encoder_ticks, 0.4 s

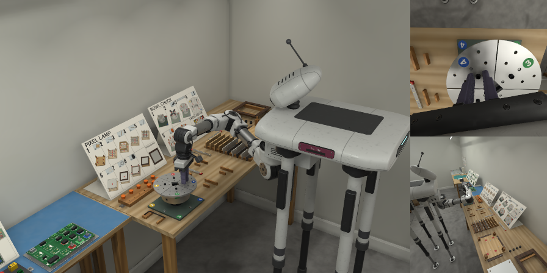R joints 31 102 -73 120 -71 98 -101, 579 206 986, 0 1 -100, -23 97 1, 17. Torso joints 582. Base. Camera -488 1559 2063, 51 -73 -45, -82 -57 -2
2400,3210,1214,3409,1243,3160,894,17,582,0,0,2048

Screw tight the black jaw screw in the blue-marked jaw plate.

2400,3213,1215,3408,1245,3161,741,3,581,0,0,2048
